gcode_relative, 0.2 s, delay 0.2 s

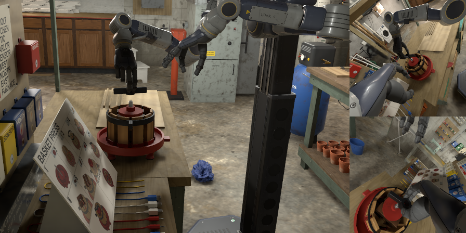R 534 112 248, -1 -1 -100, 0 100 -1, 23, tips 14 27 124, 23 65 126, 6 65 125, -10 43 56, -22 42 51. L 369 305 350, -1 0 -100, -70 72 1, 66, tips 15 -31 124, 21 -81 125, 4 -145 110, -15 -129 111, -32 -113 97. Base. Camera 752 1437 621, -26 -90 -34, -96 27 4

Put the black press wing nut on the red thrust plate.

T1 G91 G1 X-0.4 Y-0.5 Z-1.1 A-0.2 B0.2 C0.2 S8.2
T2 G91 G1 X0.0 Y0.0 Z0.0 A0.0 B0.0 C0.0 S66.0
